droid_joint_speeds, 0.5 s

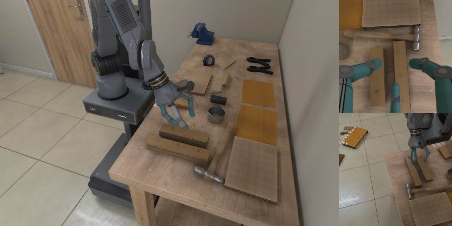R joints -52 18 113 31 36 45, 313 462 1042, -2 52 -85, 82 -48 -31, 55, tips 0 -35 146, 30 18 147, -31 18 147. Torso joints 506. Camera 823 595 1502, -73 -26 -63, -34 94 0

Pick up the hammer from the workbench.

[-0.36, 0.19, -0.37, -0.89, 0.19, 1.70, 0.61, 0.000, 0.000, 0.000, 0.000, 0.000, 0.000, 0.000, 0.000, 0.000, 0.000]
